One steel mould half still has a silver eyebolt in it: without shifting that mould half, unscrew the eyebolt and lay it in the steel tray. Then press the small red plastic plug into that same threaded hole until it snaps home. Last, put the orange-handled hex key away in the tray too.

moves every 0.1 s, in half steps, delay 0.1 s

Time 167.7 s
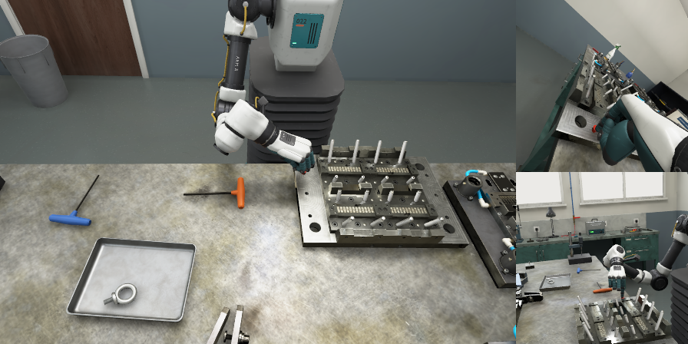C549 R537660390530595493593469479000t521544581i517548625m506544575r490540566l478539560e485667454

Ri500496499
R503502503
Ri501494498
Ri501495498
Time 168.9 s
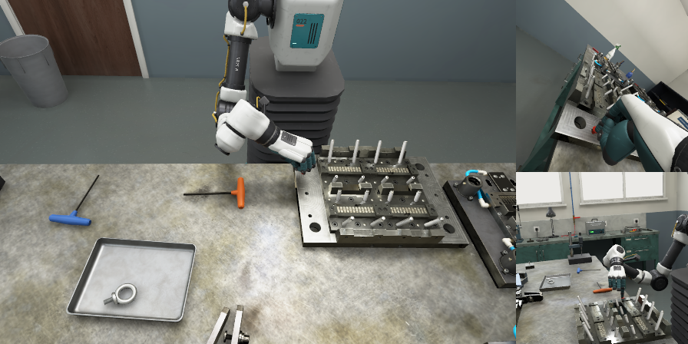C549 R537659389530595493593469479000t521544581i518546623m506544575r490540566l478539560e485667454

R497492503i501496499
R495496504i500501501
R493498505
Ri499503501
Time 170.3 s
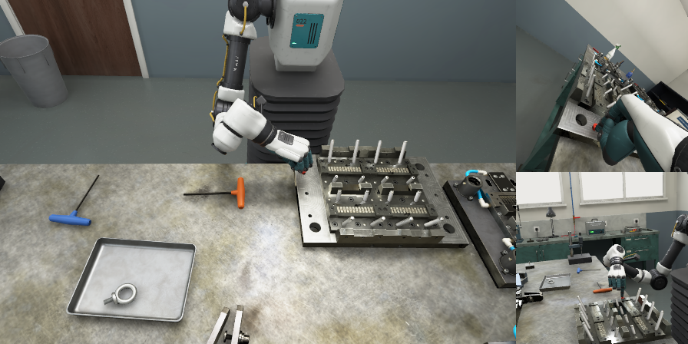C549 R535660390530595493593469479000t521544581i517548625m506544575r490540566l478539560e483667454

R505500502
hold
hold
hold
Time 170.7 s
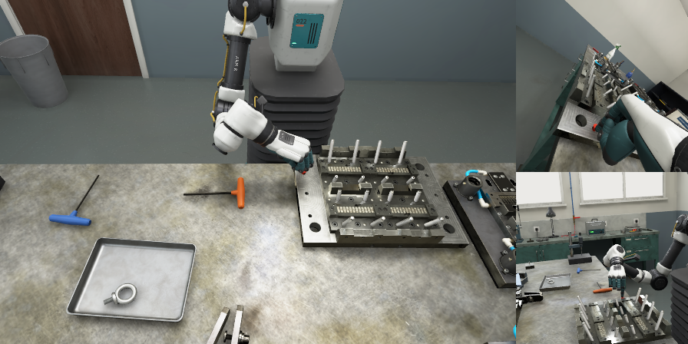C549 R536660390530595493593469479000t521544581i517548625m506544575r490540566l478539560e484667454

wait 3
R503498501
R501496502
R501490502
R501484502
R503478503
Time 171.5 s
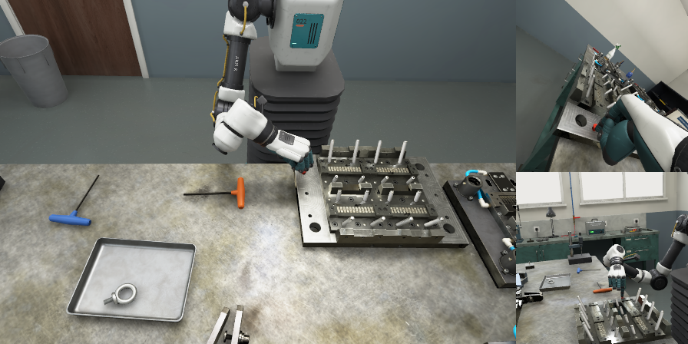C549 R536659390530595493593469479000t521544581i517548625m506544575r490540566l478539560e484667454

R505476502
R507476501
R507478501
hold
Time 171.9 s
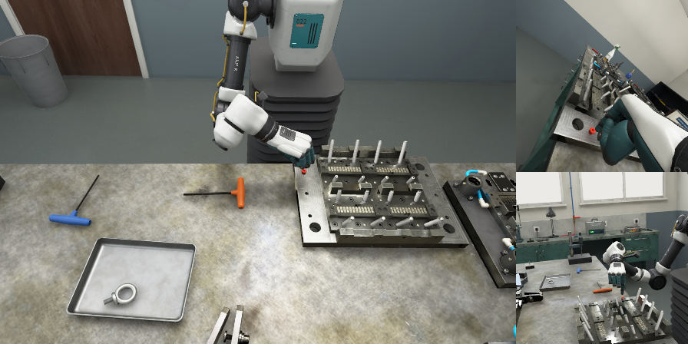C549 R536656390530595493593469479000t521544581i517548625m506544575r490540566l478539560e484666452

R503492503
hold
hold
Rt500500502i500503501
Rt499498518i498517504
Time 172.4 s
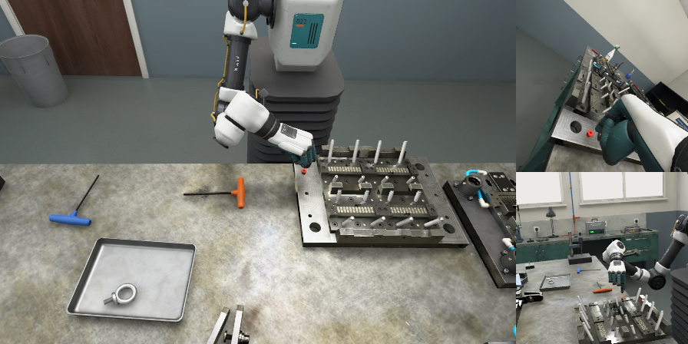C549 R537654390530595493593469479000t521544581i517548625m506544575r490540566l478539560e484666451

Rt496481538i497538504
Rt495458541i498549499
Rt495447526i500542496l501500500
hold
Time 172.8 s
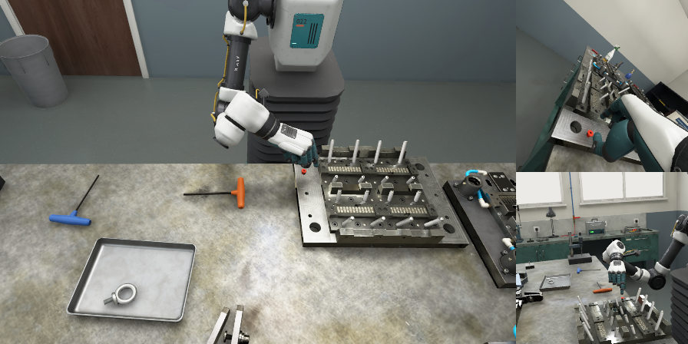C549 R537654390530595493593469479032t517519622i514589628m506544575r490540566l478539560e485666451

Rt499479498
hold
Rt500497499
hold
Rt500501501i500498501
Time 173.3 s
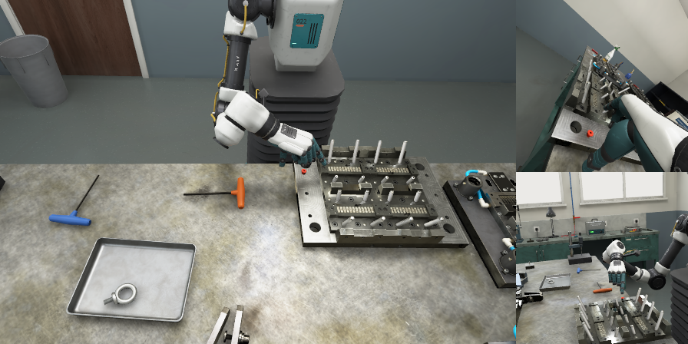C549 R537654390530595493593469479070t515488623i515603624m506544575r490540566l479539560e485666451

Rt500513501i500488501
Rt500516501
Rt500512500i500488496
Rt500507497i500490489
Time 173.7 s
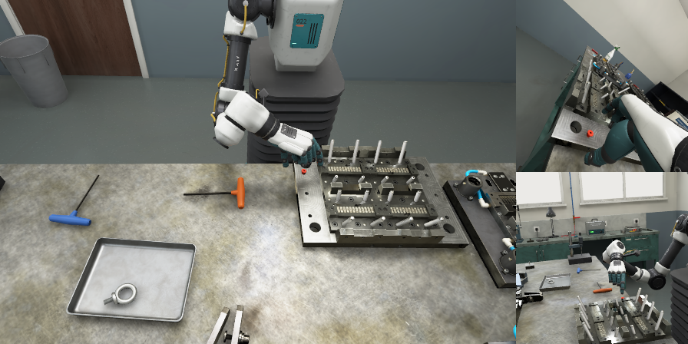C549 R537654390530595493593469479052t515501625i516592626m506544575r490540566l479539560e485666451

Rt500508491i500488482
Rt501512483i501490486
Ri501490492
Rt500510489i501490498
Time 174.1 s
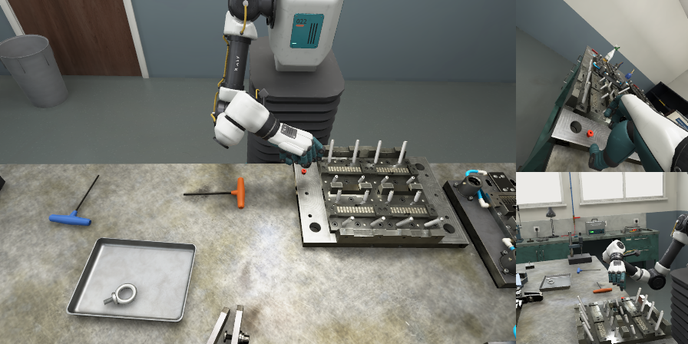C549 R537654390530595493593469479032t517513613i516577608m506544575r490540566l479539560e485666451

Rt500510496i501488500
Rt501511499i501495500
Rt501510500i500495500
Rt500502499i501496498m500500499r500500499l500500499
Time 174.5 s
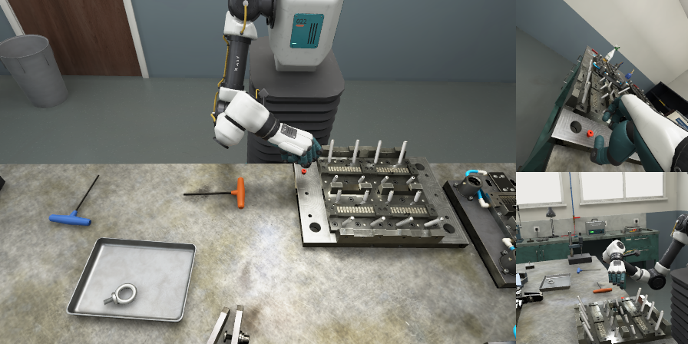C549 R537654390530595493593469479016t517525606i517567608m506544575r490540566l479539560e485666451

Rt499494500i500499500m500500499r499500500l501500500
Rt500499500i500499500m499500500r499500500
Rt501502501m500500501r500500501
Rt501504500
